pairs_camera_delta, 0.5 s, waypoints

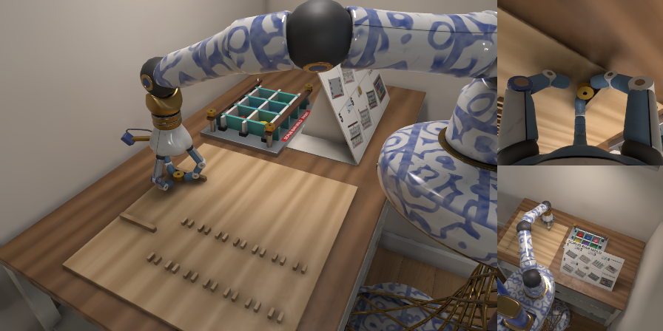R -167 34 827, 1 81 58, 46 -52 72, 35, tips 0 -26 132, 22 13 133, -22 12 133. Base. Camera 522, -2 -81 -59

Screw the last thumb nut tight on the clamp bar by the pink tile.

position x=+0 y=+0 z=+0 grip=-10 thumb thumb_x=+0 thumb_y=+8 thumb_z=+0 index index_x=-3 index_y=-2 index_z=-1 middle middle_x=+2 middle_y=-1 middle_z=-1 | base forward=+0 left=+0 turn_left=+0.0
